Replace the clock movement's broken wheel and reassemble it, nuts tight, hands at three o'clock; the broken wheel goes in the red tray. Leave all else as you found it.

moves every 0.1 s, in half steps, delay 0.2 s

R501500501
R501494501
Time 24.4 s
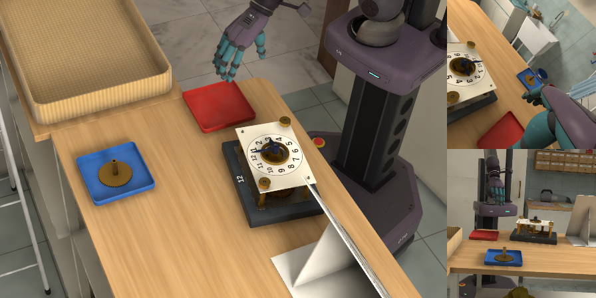C548 R524791581500600500429500430096t515488623i521606624m504606625r487607622l472604602e604695647

R501480501e501482499
R499460501e501464499
R500444503e504450499
R500438503e510448496
R501444501e506450497
R501452501e499450501
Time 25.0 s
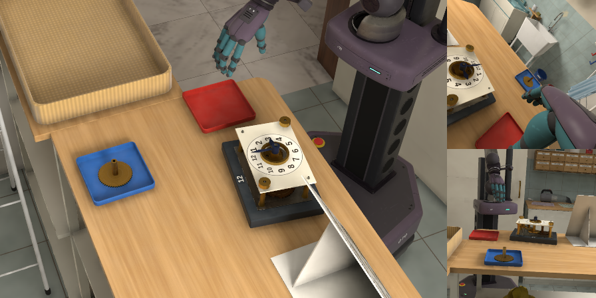C548 R524784581500600500429500430096t515488623i521606624m504606625r487607622l472604602e605688647

R501468501e487454507
hold
hold
hold
hold
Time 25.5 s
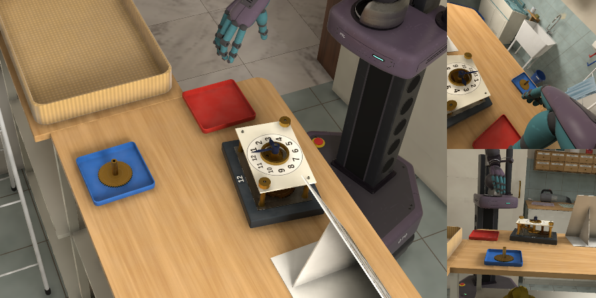C548 R524776581500600500429500430096t515488623i521606624m504606625r487607622l472604602e603680647

hold
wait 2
Ri501500500r500494501l500499500
Ri502500500m501500500r500467498l502482507
Rm502500500r502439474l505451500
Rm502500500r502446453l507438474
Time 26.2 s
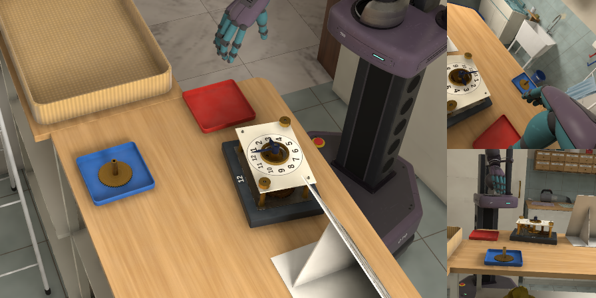C548 R524776581500600500429500430096t515488623i522605624m504606625r487594623l472599605e604680647

Ri501500500r504472453l505458452
Rl503486463
Rl500502483
Rl500501496
R503500494500502500500t500510501i500486501m500489500r500501496l501500497
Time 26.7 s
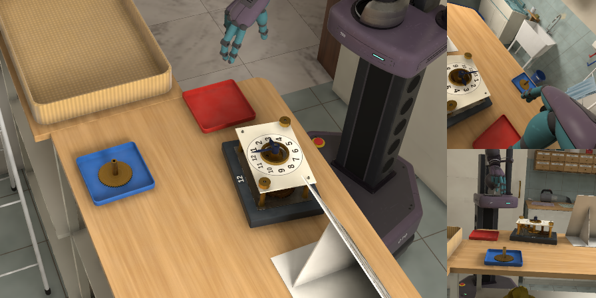C548 R524776581500600500429500430096t515488623i524605624m506606625r490539570l478539563e604680647

R507506482500506500500t500512501i500485501m500488500
R512512467500510500500t500514501i500488500m500488500
R516516457500512500500t500512500i500489500m500488500
R519518452499514501500t500512500i500488500m500488500
R519518452499516501500t500512500i500488500m500488500
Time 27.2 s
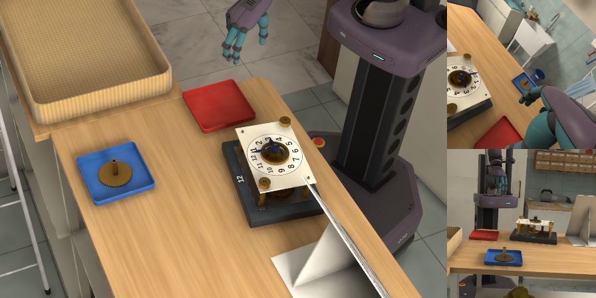C548 R525777578500600500426500433074t515502624i524589625m506593625r490540566l479539560e602680646

R519520452499516501500t500511500i500488500m500488500
R519518452500516500500t500510500i500489500m500488500
R519518452500516500500t500509500i500495500m500490500
R519518452500516500500t500504500i500497500m500495500
R519518452499516501500t500503500m500497500
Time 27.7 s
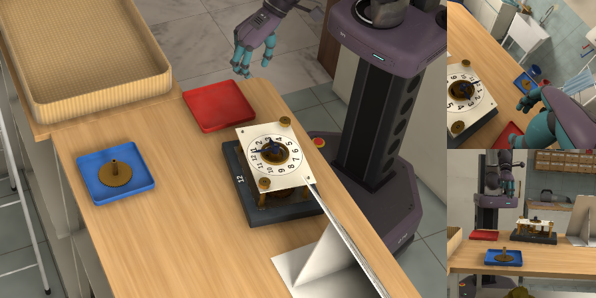C548 R530782565500600500418500442035t515521625i524570626m506571625r490540566l479539560e597681640

R519520452499516501500i500498500
R518518453500516500500t501510498i499494499m500494498r500500498l500501498
R518518453500516500500t500503499i500498499m500498499r500500499l500500499
R518518453500516500500t499500500i500502500m500501500r500500501
R519518452499516501500t499497501r500500501l500500501
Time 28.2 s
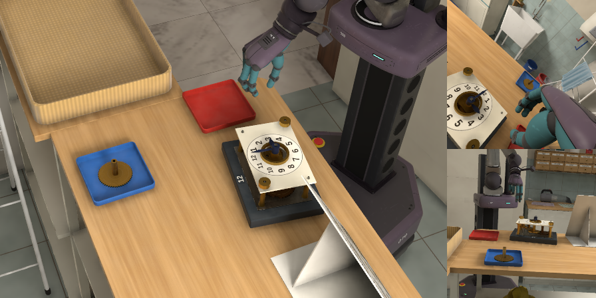C548 R533786556500600500413500452023t516528624i523565625m506566624r490540565l479539559e591682632

R519518452499516501500t500498501
R519518452500516500500
R519518452500514500500
R518520453500514500500e470520457
R519520455500514500500
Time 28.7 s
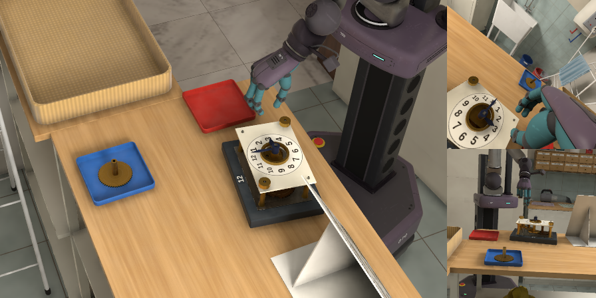C548 R537790544500600500407500463028t515525625i523568625m506568625r490540566l479539560e586685623

R519518455500516500500
R515514462499512501500
R510508479499508501500
hold
hold
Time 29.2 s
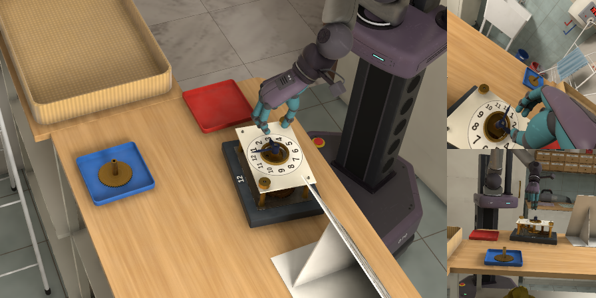C548 R541794534499600500404500472028t515525625i523568625m506568625r490540566l479539560e581689614

hold
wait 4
R499498504
hold
hold
R501498504
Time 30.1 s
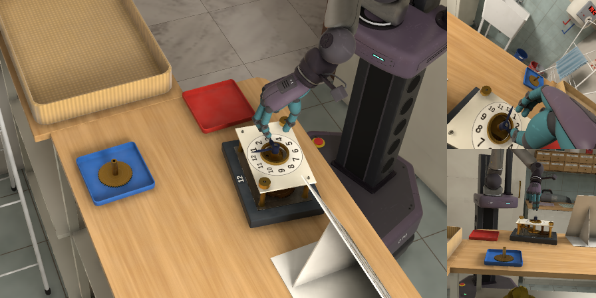C548 R541795534499600500404499473028t515525625i523568625m506568625r490540566l479539560e581689614

hold
R503504500
R506518494
R507534493
R504544496
R503546500
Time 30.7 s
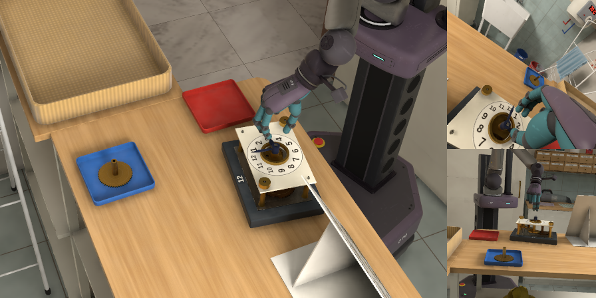C548 R542798533499600500404499473028t515525625i523568625m506568625r490540566l479539560e580691612

R500544503
R500536503
hold
hold
hold
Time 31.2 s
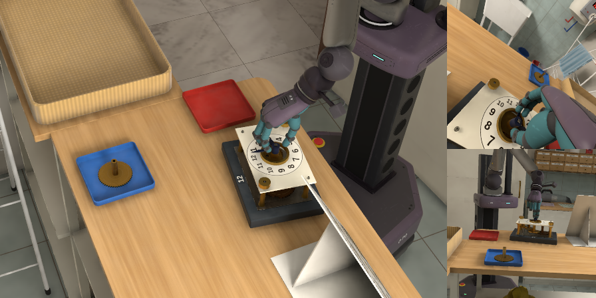C548 R542806533499600500404499473028t515525625i523568625m506568625r490540566l479539560e578694607

Rt500506500i500495500m500496500
hold
Rt500506500i500495500m500496500
Rt500505500i500495500m500496500
Rt500505500i500495500m500496500
Rt500500499i500495500m500496500
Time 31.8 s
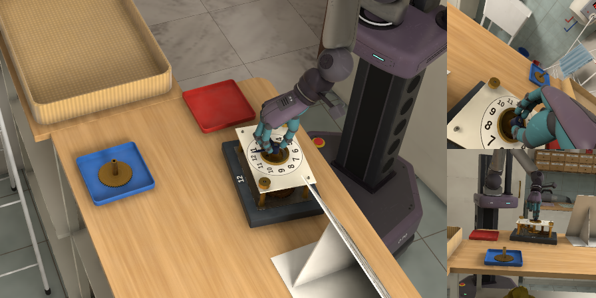C548 R542806533499600500404499473017t515531625i523563625m506564625r490540566l479539560e578694606

Rt500499499i500495500m500496500
Rt500504499i500498499m500499500
Rt501513497i499497498m500498498r500500498l500500499
Rt502519495i499495498m500496498r500500497l501500497
Rt502519494i499492498m500493497r500500497
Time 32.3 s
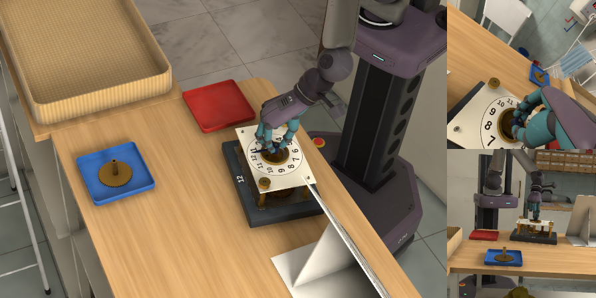C548 R542806533499600500404499473012t515532624i524558625m506560625r490540566l479539560e578694607

R500496503i499492497r500500497l501501497
R500492503r500500497
R500484503i498492497r500500497l500500498
R500474503r500500497l500500498
R497464503
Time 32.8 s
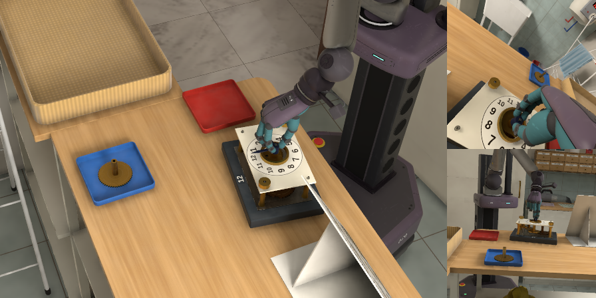C548 R542806533499600500404499473009t515535624i524558625m506560625r490540561l479540555e579693607

R493460504500502500500m499492496r500501497l500501498
R468474513500510500500e490498516
R438492523500518500500
R410514532500528500500r500501499l500501498
R396528535499532499500
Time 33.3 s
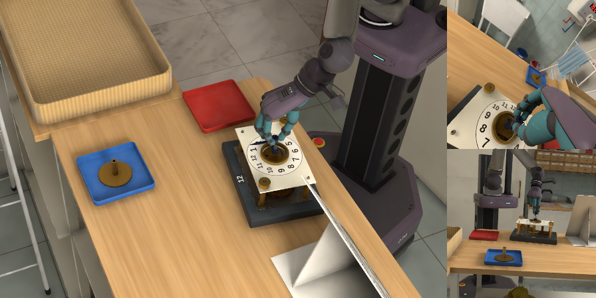C548 R539800534499600500403499476009t515535624i524558625m505560625r490541557l478541552e578692610

R392538540499536499500
R390544541500536500500r499501499
R390548541500538500500
R393552538501538501500e442552474
R396556538499538501500e439558474
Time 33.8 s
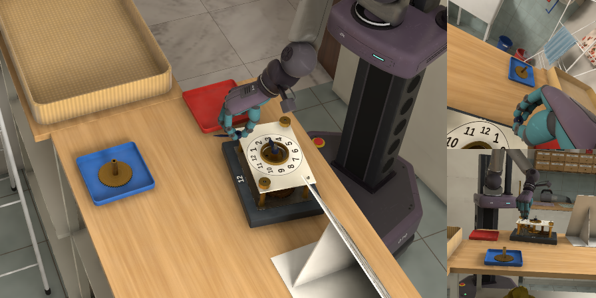C548 R516807541500600500400500501008t516536624i524557625m505560625r490542556l478542551e569699606

R397560537499536501500e439564477
R397562537499536501500e440570475
R399562535500536500500
R401560535501536501500
R407558535501534501500
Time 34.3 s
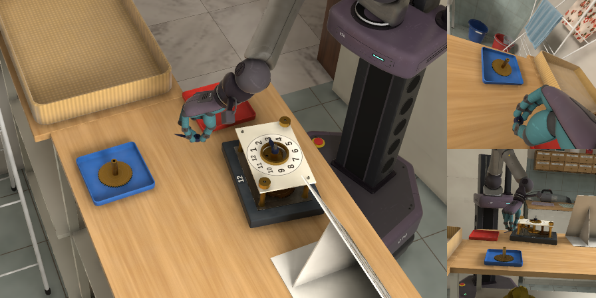C548 R493820549500600500404500529008t515536624i524558625m505560625r490542556l478542551e555713601

R428552528499526501500t501515494r500501500
R451546519499518501500
R476536510
R490528504
R499516501
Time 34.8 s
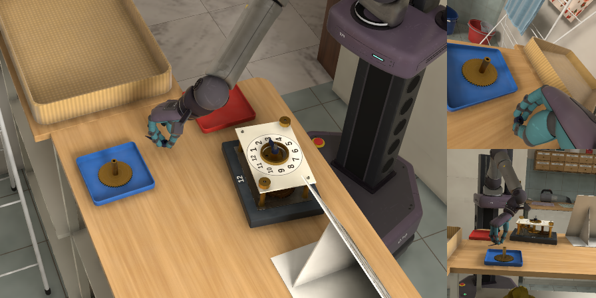C548 R476833555500600500413500549008t515536624i524558625m505560625r490543556l478542551e547727597

hold
hold
hold
hold
hold
hold
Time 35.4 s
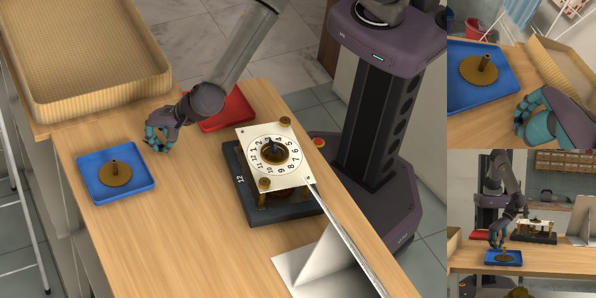C548 R475835555500600500413500549008t515536624i524558625m505560625r490543556l478542551e547728597

hold
Rt500508498i499496499m500495498
Rt500501500i500499500m500499500
Rt500498500i500502500m500502500
Rt500497500i500504500m500504500
Rt500493500i500510500m500508500r500499502l500499501
Rt500492500i500510500m501508500r500497503l500499504
Rt500495500i500506500m501503500r500498506l501498506
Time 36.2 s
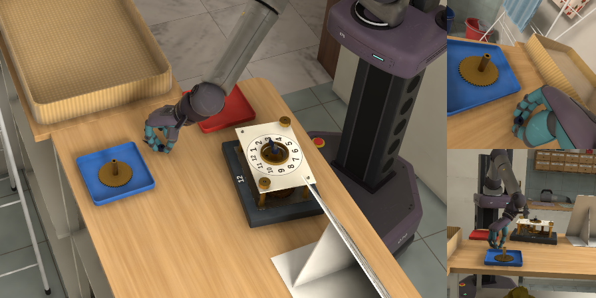C548 R475835555500600500413500549018t515531624i524563625m505565625r490543557l478541551e547728597

Rr500499505
R501492501r500499504l500500502
R501478501r500500502l500500502
R513460498500496500500r500500502e506476511
R534446491500490500500r500500502l501499502e520454517
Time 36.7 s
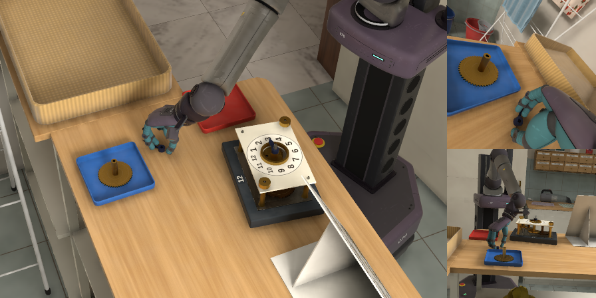C548 R475834555500600500413500549028t515526624i524569625m506568625r490540563l478540557e547728597

R561438481500480500500r500500502l501500501e533436518
R586436472500470500500l501500501e548424516
R603434466500464500500l500500501e557420519
R610436468500460500500e560424522
R611436466500460500500e560428525
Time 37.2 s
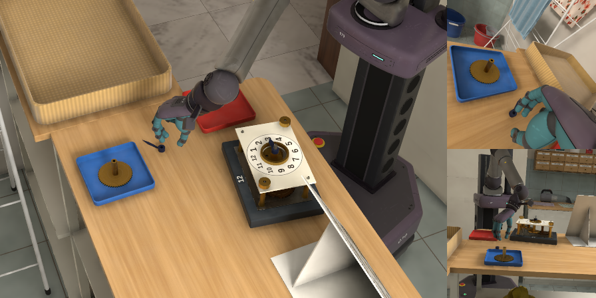C548 R486823551499600500407499537028t515526624i524569625m506568625r490540566l479539559e555714601

R613436465500460500500e558434526
R613438465501460499500
R614442466501460499500
R616448465501460499500
R617452463499462499500
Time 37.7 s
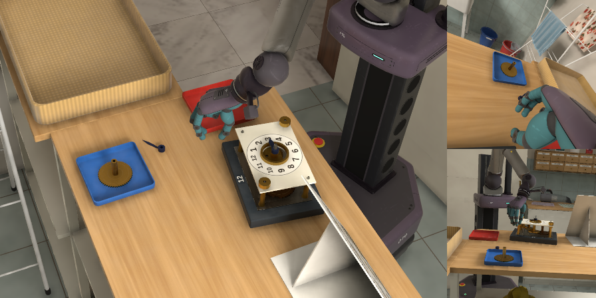C548 R511809543499600500400499507028t515526624i524569625m506568625r490540566l478539560e568699606

R618460462499462499500
R616474465500464500500
R599498471500470500500e523490503
R562528482500482500500e501506487
R527546495500492497500e488516478
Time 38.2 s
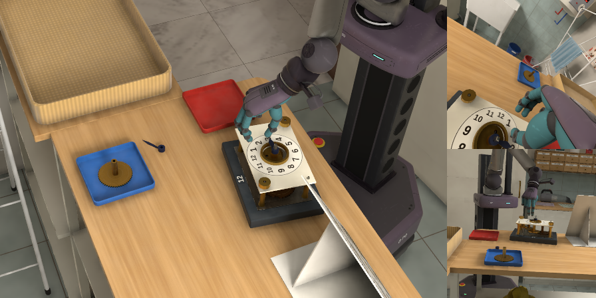C548 R539801534499600500403499476028t515526624i524569625m506568625r490540566l478539560e579692610

R506546500e488518475
R501532501e490512482
R500516503
hold
hold
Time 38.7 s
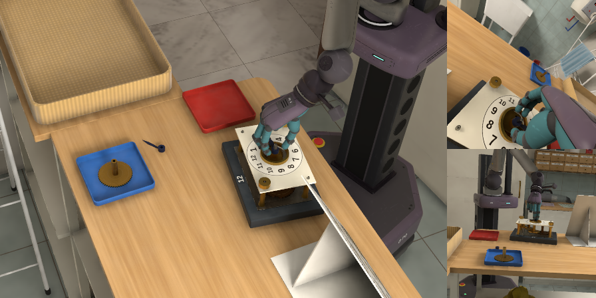C548 R542809533500600500404500473028t515526624i524569625m506568625r490540566l478539560e577695605

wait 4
R499498504
hold
hold
hold
Rt500504500i499495500m500496500
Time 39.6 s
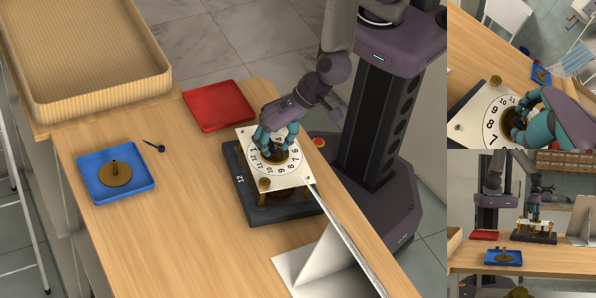C548 R542809533500600500404500473028t515526624i524569625m506568625r490540566l478539560e577695606

hold
Rt500504500i500495500m500496500
Rt500504500i500495500m500496500
Ri500495500m500496500
Rt500503500i500494500m500495500
Rt500504500i500494500m500495500
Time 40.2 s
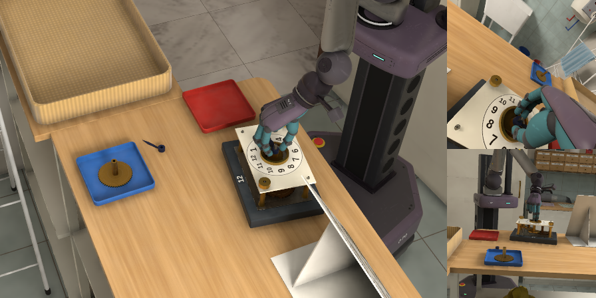C548 R542809533500600500404500473016t515531624i524562626m506562625r490540566l478539560e577695606

Rt500499500i500499500m500495500
Rt501506499i499497499m500498499
Rt501513496i499494497m500496497r500500497l501500498
hold
R500496503i499494498r500500497l501500497
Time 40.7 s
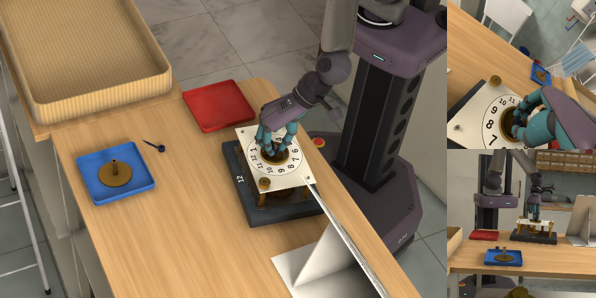C548 R542809533500600500404500473011t515532625i524558626m506559625r490540565l479539559e577695606

R500492503t501513496i498493498m499494498r500500497l501500497
R500482503m499493497
R500472503t502513496i498492497r500500497l500500498
R500464503r500500497l500500498
R500460503l500500498
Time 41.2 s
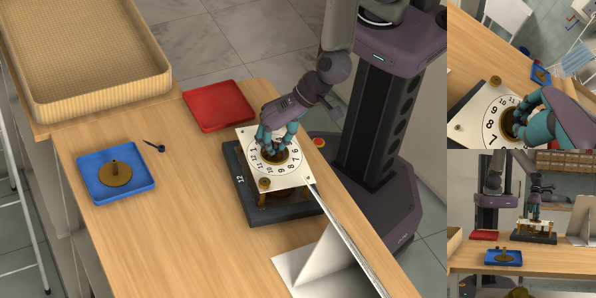C548 R542807533500600500404500473010t515533624i524558626m506559625r490540561l479539555e577694607

R494456503t502514496r500501497l500501498
R487452504
R455470509t502515495m500493497l500501499
R420496517i499492497r500501499l500501499
R390524521
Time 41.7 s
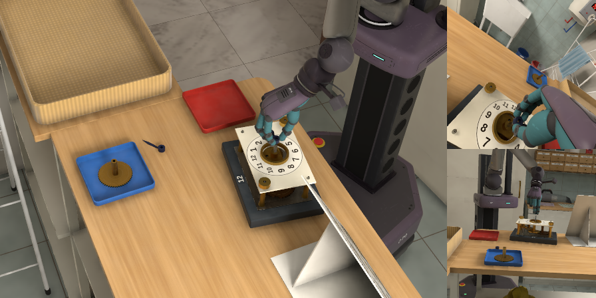C548 R540798533500600500404500473010t515533624i524558625m506559625r490541557l479540552e579691612

R381540524t502516495i498491497r500502499l500501499e441532495
R381548524m500492497e436540494
R384554524499500501500t501517494e433544491
R397570520r499501500e436552482
R411586519m500491496e439558471
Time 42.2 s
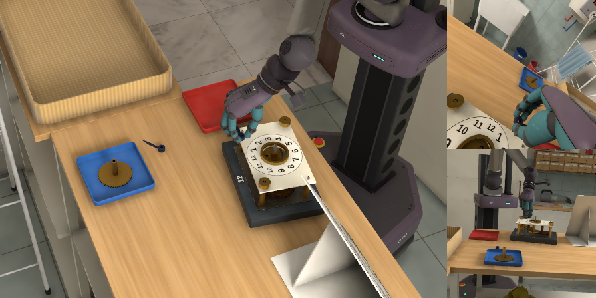C548 R514806537500600500404501473009t515534624i524557625m506559625r490543556l478542551e567698611

R429602515e443566464
R439604513
R459594510
R476576507
R492554503
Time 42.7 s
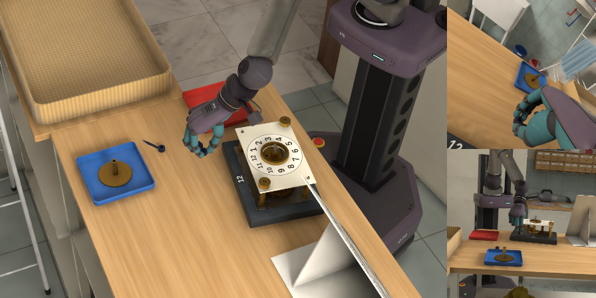C548 R499825540500600500404500473009t515534624i524557625m507559625r490543556l478542551e555711604

R499536501
R500518500
R500506503
hold
hold
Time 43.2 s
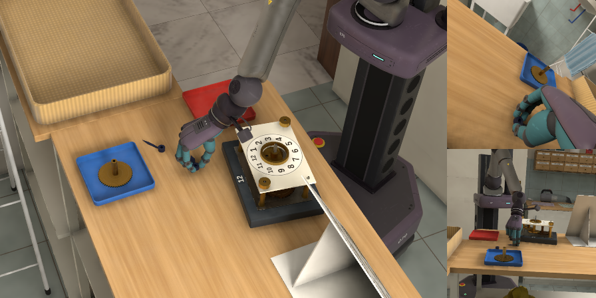C548 R497835541500600500404500473009t515534624i524557625m507559625r490543556l478542551e553716600

hold
Rt501513496i498494498m499492497
R500496500t500505499i499498499m500497499
Rt500499500i500501500m500501500
Rt500497500i500503500m501503500
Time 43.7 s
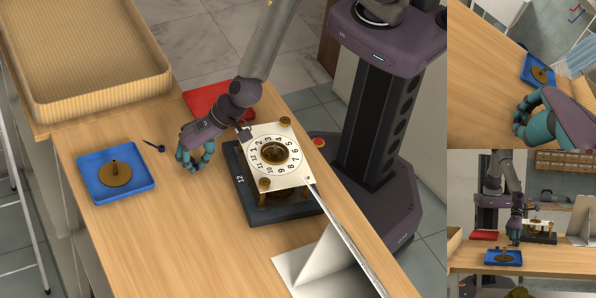C548 R497835541500600500404500473010t515534624i524557625m506559625r490543556l478542551e553716600

Rt500496500i500504500m500505500
R501496501t500488500i500514500m500512500r500500503l500499501
R501486501t500491500i500512500m500509500r500498506l501498505
R504472501t500495500i500507500r500499504l501499504
R510452496500498500500r500498505l500499503
